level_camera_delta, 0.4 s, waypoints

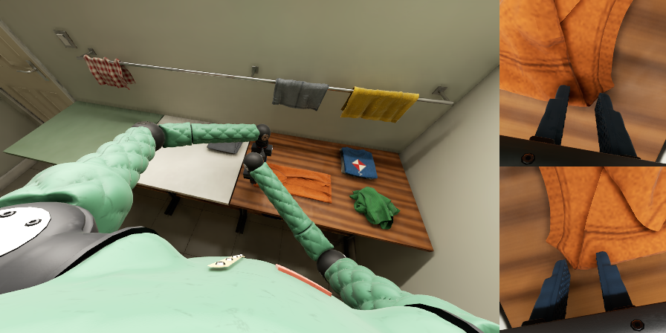R 35 788 464, 9 99 9, 97 -7 -24, 28. L 72 788 608, 5 99 -12, -97 7 23, 28. Base. Camera 826, 0 81 59, 100 0 0

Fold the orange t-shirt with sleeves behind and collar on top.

R501499500 L502500500 B500500500
